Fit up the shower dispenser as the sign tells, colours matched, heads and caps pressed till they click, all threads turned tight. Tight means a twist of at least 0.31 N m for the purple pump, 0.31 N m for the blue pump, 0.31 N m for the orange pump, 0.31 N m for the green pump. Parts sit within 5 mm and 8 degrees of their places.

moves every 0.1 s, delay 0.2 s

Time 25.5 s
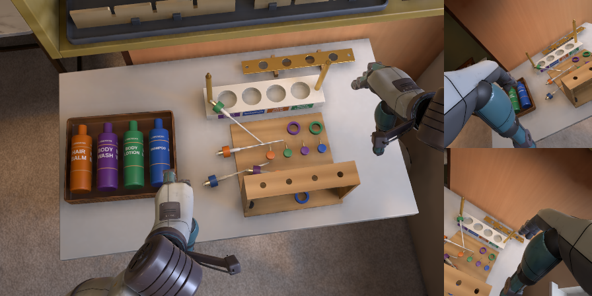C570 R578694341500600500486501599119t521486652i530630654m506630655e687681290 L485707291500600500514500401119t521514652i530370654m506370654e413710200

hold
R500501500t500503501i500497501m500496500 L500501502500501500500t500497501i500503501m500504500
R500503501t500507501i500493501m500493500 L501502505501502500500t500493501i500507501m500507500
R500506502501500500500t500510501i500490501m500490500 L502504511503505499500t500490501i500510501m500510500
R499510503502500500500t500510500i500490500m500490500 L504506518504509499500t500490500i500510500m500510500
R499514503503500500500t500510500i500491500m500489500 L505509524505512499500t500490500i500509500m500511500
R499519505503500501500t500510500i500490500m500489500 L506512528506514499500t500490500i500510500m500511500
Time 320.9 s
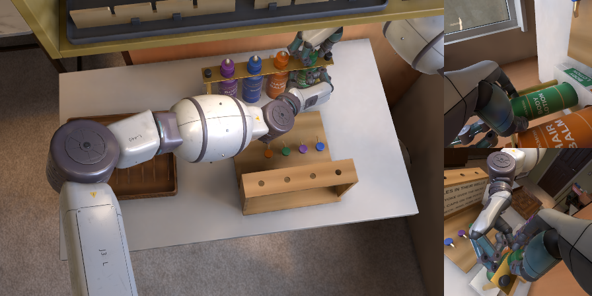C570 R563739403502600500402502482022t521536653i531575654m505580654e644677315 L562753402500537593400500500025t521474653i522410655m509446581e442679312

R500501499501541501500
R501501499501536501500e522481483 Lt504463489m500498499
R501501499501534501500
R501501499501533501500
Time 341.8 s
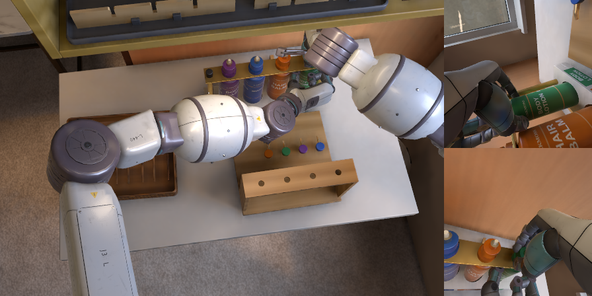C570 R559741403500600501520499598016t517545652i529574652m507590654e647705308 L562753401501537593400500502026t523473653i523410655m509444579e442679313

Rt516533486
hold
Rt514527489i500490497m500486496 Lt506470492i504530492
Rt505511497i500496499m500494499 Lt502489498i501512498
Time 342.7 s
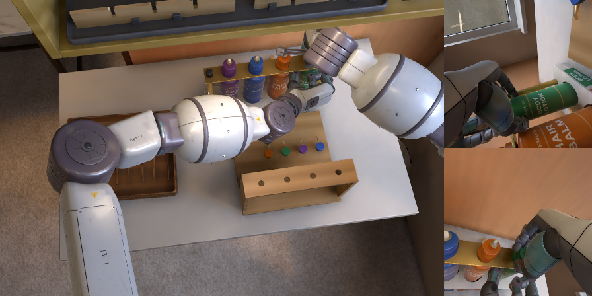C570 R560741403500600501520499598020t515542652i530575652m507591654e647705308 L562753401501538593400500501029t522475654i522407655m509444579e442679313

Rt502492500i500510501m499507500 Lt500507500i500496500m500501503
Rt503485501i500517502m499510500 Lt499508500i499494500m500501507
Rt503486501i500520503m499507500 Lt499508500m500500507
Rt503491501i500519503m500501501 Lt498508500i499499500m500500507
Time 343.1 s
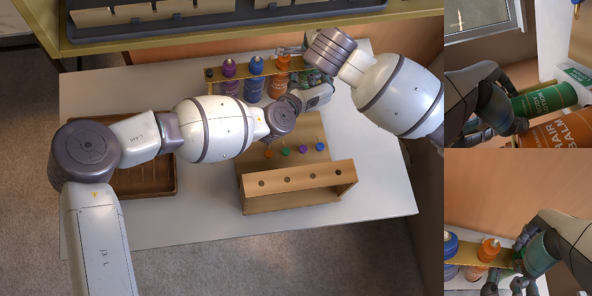C570 R560742403500600501521499598025t517540652i530576651m506594654e647705308 L562753401500538593400500500031t523476653i522404655m509444579e442679313

Ri500506501m500498500 Li500501500m500500506
Ri500496500m500497500 Lm500501506
Ri500493500m500497500
Rm500497500 Li500500499
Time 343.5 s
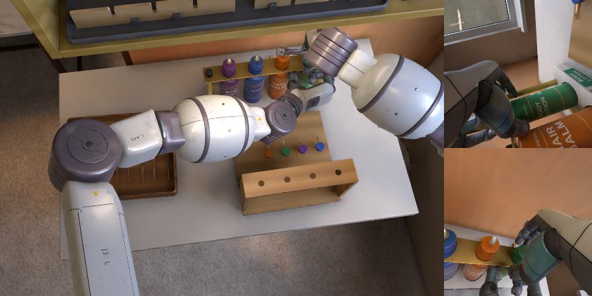C570 R560743403500600500521500598052t521526653i530597655m506599654e647705308 L562753401500538593400500500037t522481653i522402655m509445590e442679313

Rm500497500
Rm500497500
Rm500497500 Lt498504499i499501500
Rm500497500
Li500501501
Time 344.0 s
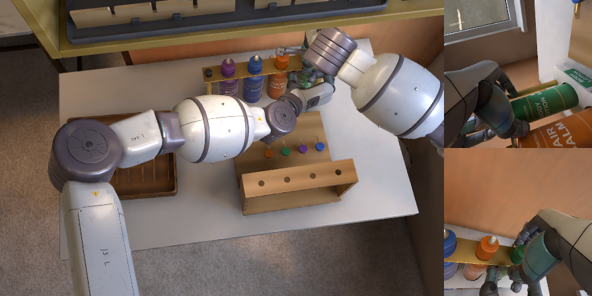C570 R560743403500600500521500598047t521525653i530591655m506595654e647705308 L562753401500538593400500500037t522482653i522402654m509446592e442679313

Rm500498500 Lt499503500
Rm500498500
hold
L499500496t499502501
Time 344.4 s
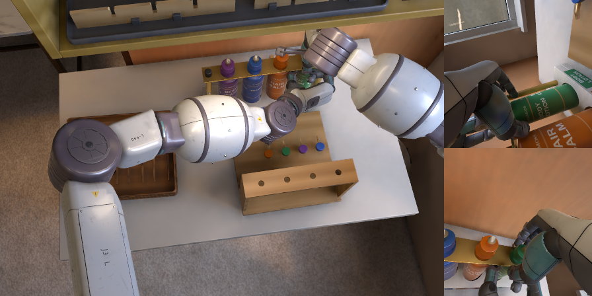C570 R560743403500600500521500598045t521526653i530591655m506592654e647705308 L562753401500538593400500500037t521482653i521403655m509446592e442679313

R500500500 L499500490t499501501
R504498500 L499500483e495497498
R507497500 L498500479t500499500e493497498
R507497501 L488499476500499499500t501498500e485498495
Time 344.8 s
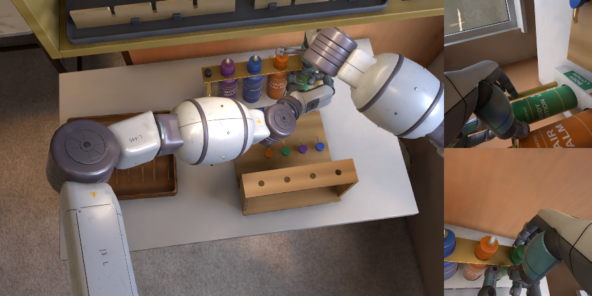C570 R560743403500600500521500598045t521526653i530591655m506591654e647705308 L562754398500538593400500500038t520483654i521403655m509446592e441679312

L476501476500498499500
L467499488501497500500t501498500
R498499500 L466502499500496500500
R499494500 L473502504500496500500e484497493
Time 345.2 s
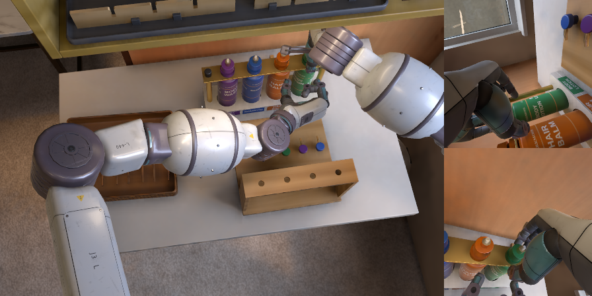C570 R562742403500600500521500598044t521526653i530591655m506591654e648704307 L554753389498537593400501497037t521482654i521403655m509446592e432678309

R501486500 L482501503500497501500e491495496
R501476500500498500500 L492499502
R500472499500494500500
R497472499500488499500 L499500500
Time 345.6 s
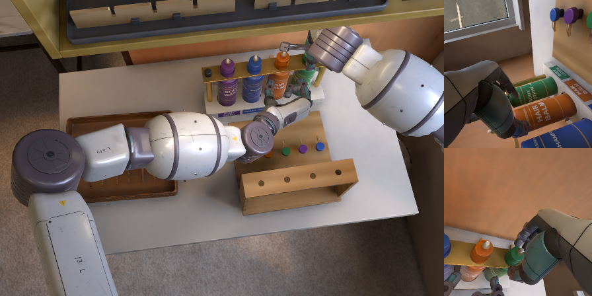C570 R562738403500600500521500598044t521526653i530591655m506591654e648703308 L545754391494537593400500494036t521481654i521403655m509446592e427678307

R496478499500483499500
R496485500500480500500e510490496
R496490500500479501500
R496491500500479501500
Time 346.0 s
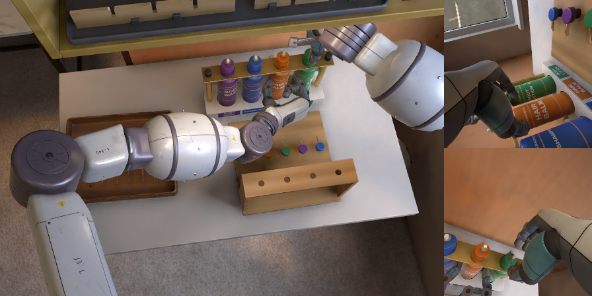C570 R561728403501600500503500600044t521526653i530591655m506591654e649699308 L545754390494537593400500493036t521481654i521403655m509446592e427678307

R496491500500479500500
R496492500500480500500
R495493500500480500500
R495493500500479501500
